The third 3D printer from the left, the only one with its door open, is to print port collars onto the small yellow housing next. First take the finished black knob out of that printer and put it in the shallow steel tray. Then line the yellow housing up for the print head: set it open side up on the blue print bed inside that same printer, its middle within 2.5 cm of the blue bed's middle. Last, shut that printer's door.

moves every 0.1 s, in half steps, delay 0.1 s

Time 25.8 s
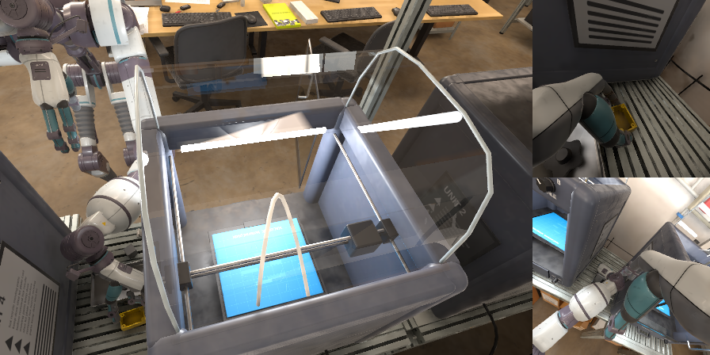C553 R393646394500600500526500403119t521486652i530630654m506630655e273610399 L426746306503575434402490483040t521483653i521400655m509446583e416730447

L512454516
L513462518
L511474514m500499498e519494505
L506486506
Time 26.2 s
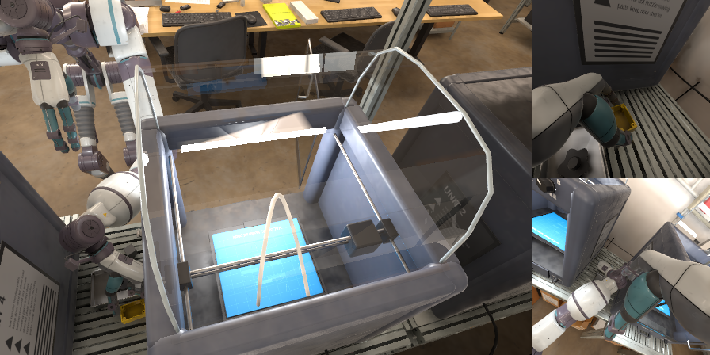C553 R393646394500600500526500403119t521486652i530630654m506630655e273610399 L428737309503575434402489483040t521483653i521400655m509446580e418730448

hold
hold
hold
L496494524501504497500
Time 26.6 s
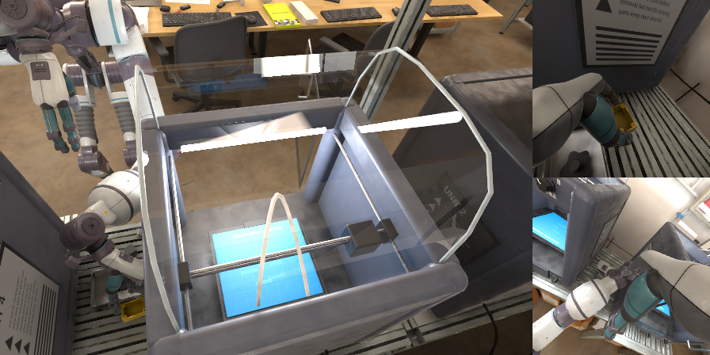C553 R393646394500600500526500403119t521486652i530630654m506630655e273610399 L429736310503575434402490483040t521483653i521400655m509445579e420729448

L488488549501510497500
L481482577501516497500
L477478593501520497500e549546569
L475476606500522496500e556542576
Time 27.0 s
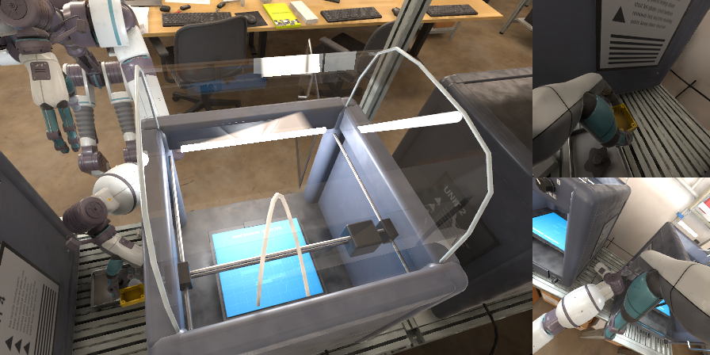C553 R393646394500600500526500403119t521486652i530630654m506630655e273610399 L425733321499575434401492491040t521483653i521400655m509445579e424734455

L474476607501522497500t500486498i502516498m500499500e553536576
L474476607501522497500e549530573
L474476607502522496500e548526571
L474476607502522496500e547520570
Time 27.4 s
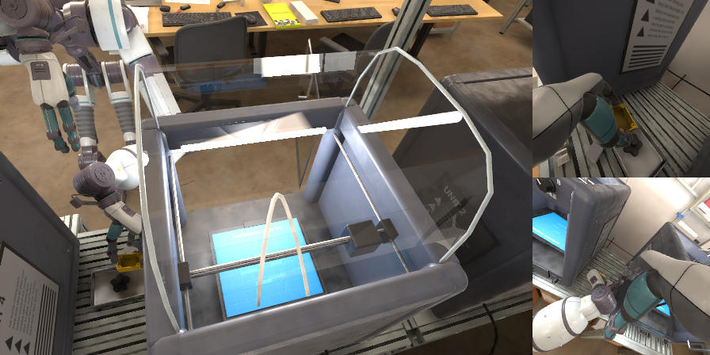C553 R393646394500600500526500403119t521486652i530630654m506630655e273610399 L419728344492575434400495507041t521484653i521401654m509444579e435742471

L474474607502522496500e544516569
L479474608502524496500e548512571
L489472609501524497500e553506576
L510470606501524497500e564496583
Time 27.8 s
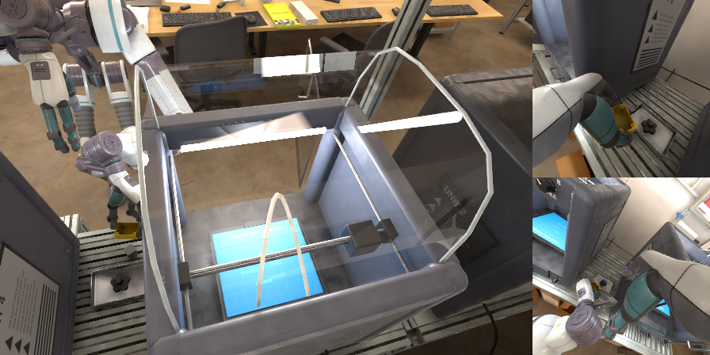C553 R393646394500600500526500403119t521486652i530630654m506630655e273610399 L414722366484576437403499523041t521484653i521401654m509444579e444746486

L531466601501524497500e572486592
L558466589502524499500e581474603
L580468573500522500500e584464611
L595470557498518501500e581456610
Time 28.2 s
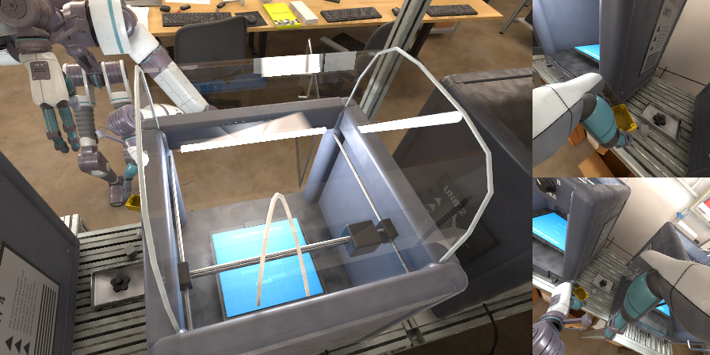C553 R393646394500600500526500403119t521486652i530630654m506630655e273610399 L421715386475576440408500538041t520484653i521401654m509444579e458744505

L604472544498516501500e570452605
L609474532498514501500e562448598
L612476526498510501500e551448591
L613478516498508501500e538454575
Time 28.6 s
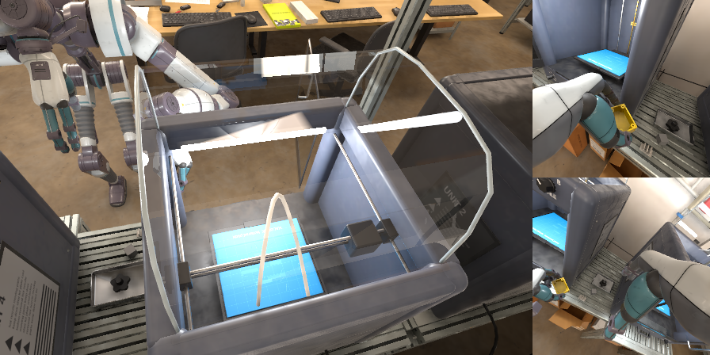C553 R393646394500600500526500403119t521486652i530630654m506630655e273610399 L442710395468575442413500548041t520484653i521401654m509444579e473734527

L613480504497504502500e530462557
L611482491497500502500
L610484477497496502500
L604488460497492502500
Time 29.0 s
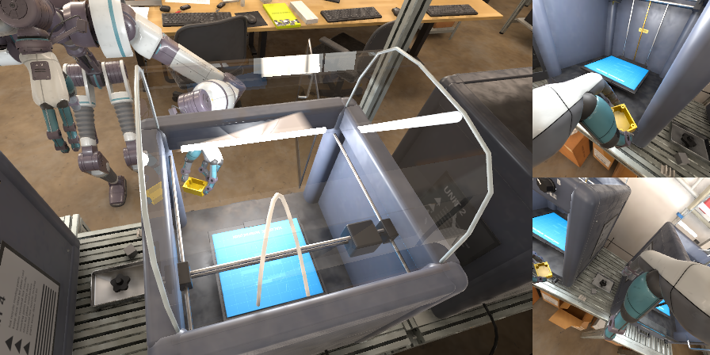C553 R393646394500600500526500403119t521486652i530630654m506630655e273610399 L466705395466574442414500551041t520484653i521401654m509444579e480725539

L597492448496486500500t502484499i502514499
L590496436496482500500
L583498429496480500500
L579500422496478500500
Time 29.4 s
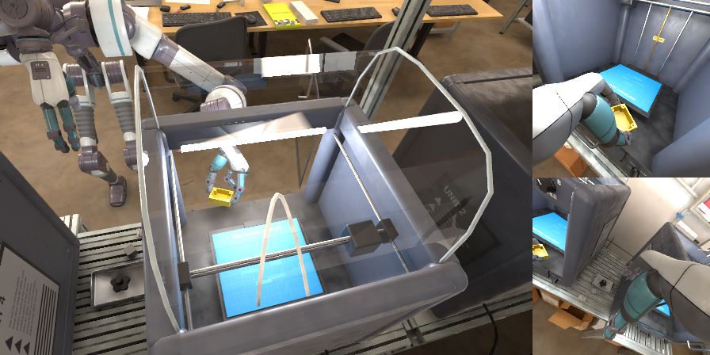C553 R393646394500600500526500403119t521486652i530630654m506630655e273610399 L487703384470572437410500543041t521483653i522400655m509444579e481723532

L574500418498478501500
L569500414501476502500e486492403
L564500409501476502500e483486395
L559500404504476502500e476482388
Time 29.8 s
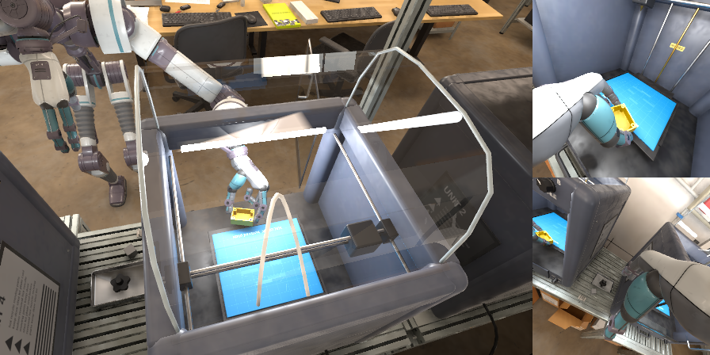C553 R393646394500600500526500403119t521486652i530630654m506630655e273610399 L503703367478571433404498529041t521483653i522400655m509444579e479722514

L552500401507476503500e471476379
L547498404508478502500e469468383
L539502413508480502500e469464395
L527502432505484501500e475468420
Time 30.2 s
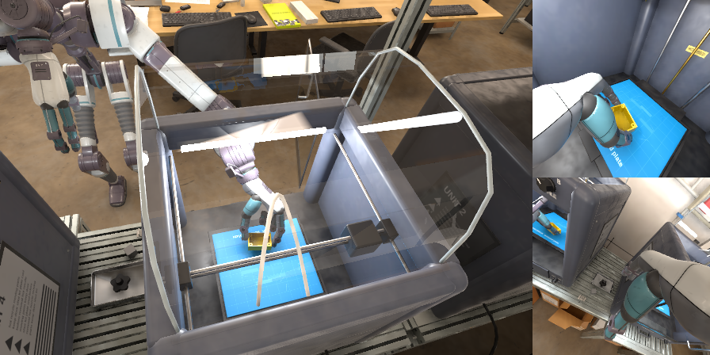C553 R393646394500600500526500403119t521486652i530630654m506630655e273610399 L516704348485574434401493514041t521483653i522400655m509444579e475717491

L514506454504488500500
L507514473
L500520481501496497500
L497518490
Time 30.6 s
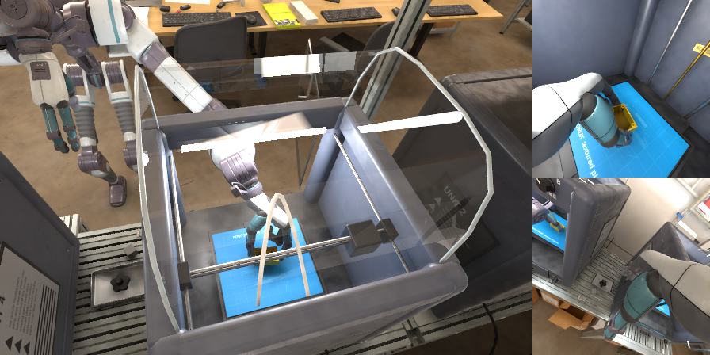C553 R393646394500600500526500403119t521486652i530630654m506630655e273610399 L519706339489576436401492508041t521483653i522400655m509444579e471712478

hold
hold
hold
Lt501489499i501511499
L500500500t500496500i500504500
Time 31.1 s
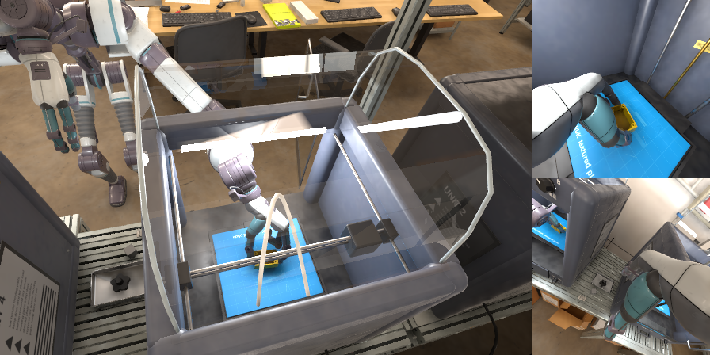C553 R393646394500600500526500403119t521486652i530630654m506630655e273610399 L519708338490576435401492507041t521483653i522400655m509444579e470713477

Lt500501500i500499500
hold
Lt500501500
Lt500501500i500499500
Lt500503500i500497500
Lt500507500i500493500m500501504
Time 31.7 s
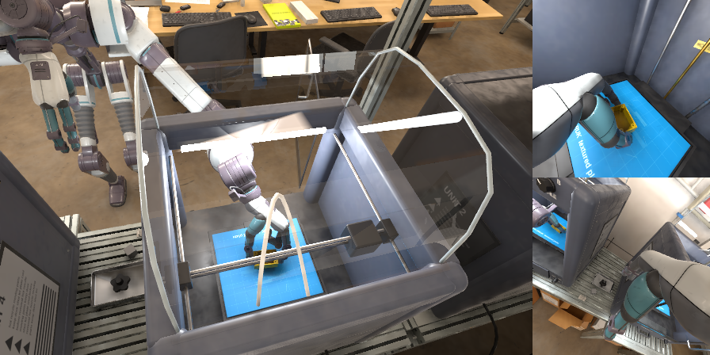C553 R393646394500600500526500403119t521486652i530630654m506630655e273610399 L519708338490576435401492507044t521486653i521397655m509444579e470713477

Lt500510500i500491500m500502508
Lt501507500i500494500m500502509
Lm500500509
hold
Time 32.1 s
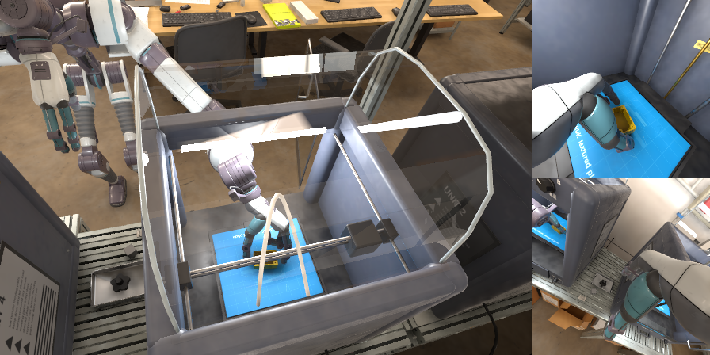C553 R393646394500600500526500403119t521486652i530630654m506630655e273610399 L519708338490576435401492507056t521495653i521389655m509446587e470713477

L501500502m500500504
L503494517m500500502
L506488534501502497500
L510484550500504496500
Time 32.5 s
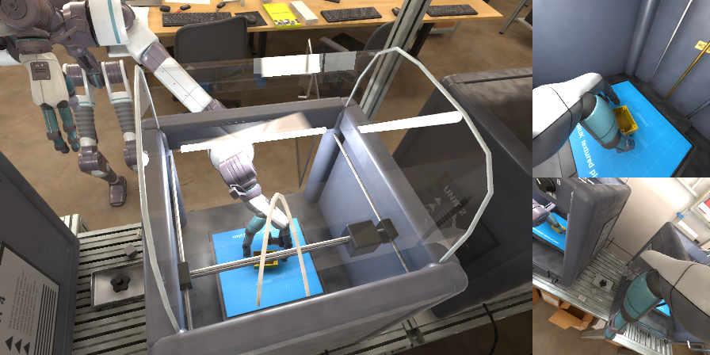C553 R393646394500600500526500403119t521486652i530630654m506630655e273610399 L519707341490576436401493507057t522495653i521389655m509446593e470713479

L510482559500504496500
L513484567499504494500
L513486567499504494500e532506572
L509490558500504496500
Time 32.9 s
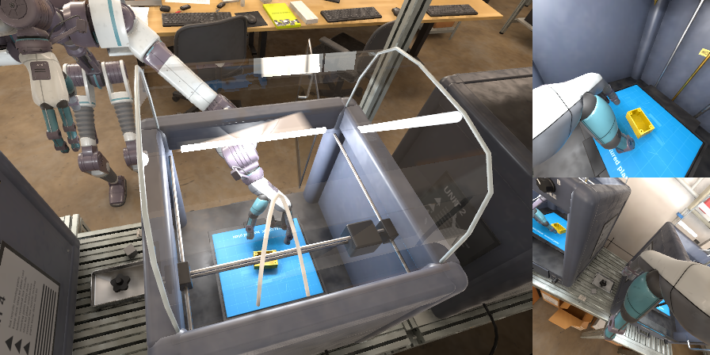C553 R393646394500600500526500403119t521486652i530630654m506630655e273610399 L521703353492576435400498510057t522495653i521389655m509446593e475715490

L506492541500504496500
L502496520
L501500506
hold
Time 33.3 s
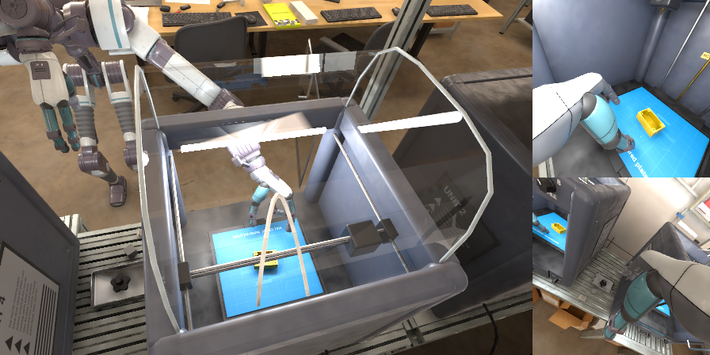C553 R393646394500600500526500403119t521486652i530630654m506630655e273610399 L522702361493576435401500511057t522495653i521389655m509446593e479716499

hold
L496498521500504500500t500498500i500501500
L489496544502506499500t500495500i500504500
L484494573502508499500
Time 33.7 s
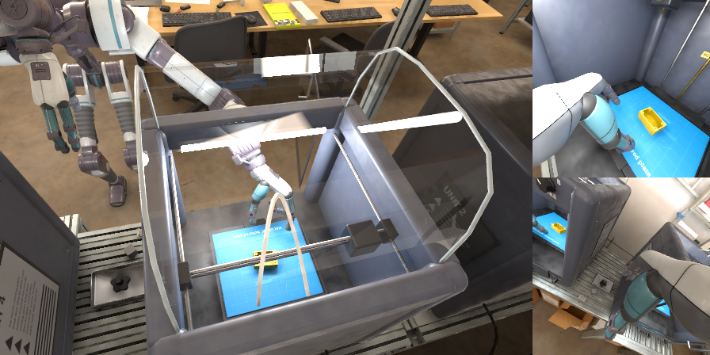C553 R393646394500600500526500403119t521486652i530630654m506630655e273610399 L522702363492576435401500513056t522494653i521389655m509446593e480716501

L478492591502510499500t500495500i500504500e527498598
L476490603502514499500t500496500i500504500
R501500502 L475490609502514499500t500496500i500504500
L471490611502514499500t500496500i500504500
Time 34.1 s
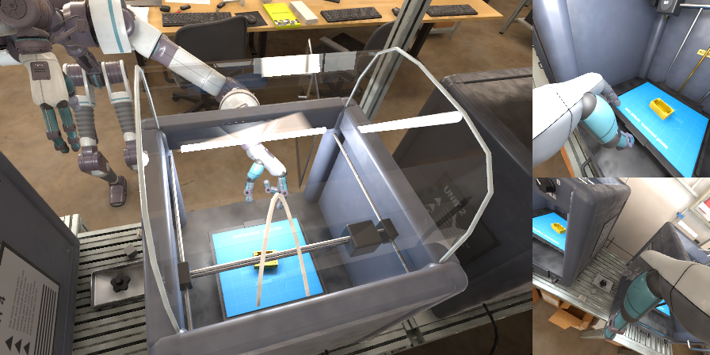C553 R393646394500600500526500403119t521486652i530630654m506630655e273610399 L517700382489576437402502520048t522488653i521395655m509446593e484716520

L470490609503516498500t500496500i500505500e503504608
L475486609503516498500t500496500i500505500e493508600
L479484611504516500500t500496500i500505500e488510596
L486474612504518500500t500496500i500505500
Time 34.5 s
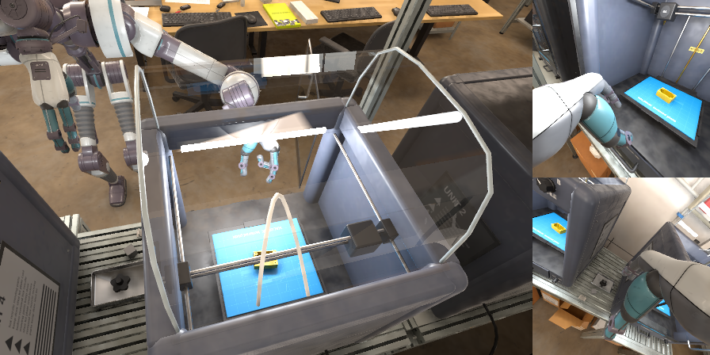C553 R393646394500600500526500403119t521486652i530630654m506630655e273610399 L510697405484577438405504530040t522484653i521401655m509446593e485717543

L493466607503520498500t499496500i500505500
L505452600505522497500t499496500i500505500
L514444597505524497500t500496500i501505500
L523434589505526497500t500496500i500506500
